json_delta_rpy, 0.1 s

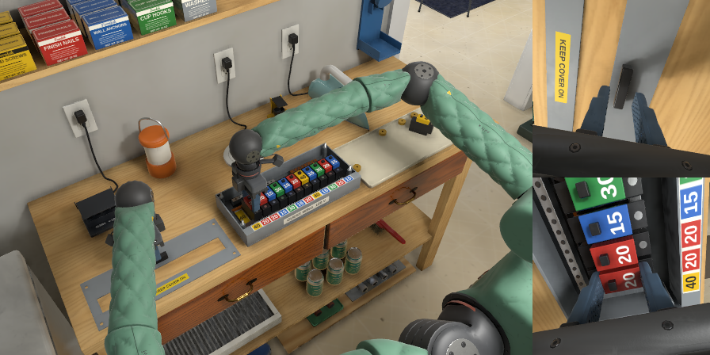R 701 288 64, 0 0 -100, -100 3 0, 41. L 712 587 55, 0 0 -100, 100 -4 0, 28. Base. Camera -66 719 1066, 59 -37 -72, -56 -83 -3

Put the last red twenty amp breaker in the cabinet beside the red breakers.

{"right": {"position": {"x": 0.3, "y": 0.1, "z": -0.3}, "grip": 0.29}, "left": {"position": {"x": 0.4, "y": 0.0, "z": -0.3}}}
